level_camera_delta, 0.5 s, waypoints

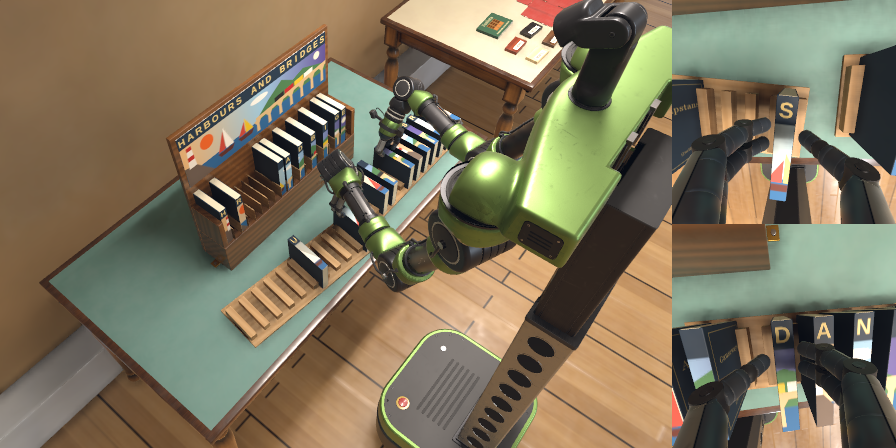R 168 1353 1314, -3 99 13, 63 -8 77, 29, tips 0 -24 146, 12 23 147, -12 22 147. L 31 1352 1067, -8 100 -3, 72 8 69, 30, tips 0 25 146, 12 -23 147, -12 -23 147. Base. Camera 1480, 0 80 60, 100 0 0

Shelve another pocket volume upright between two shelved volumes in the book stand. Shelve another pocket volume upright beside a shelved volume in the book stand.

R500522500491502489476t500509498i500492499m500493499 L499521500490499490475t500490498i500508499m500508500 B500500500
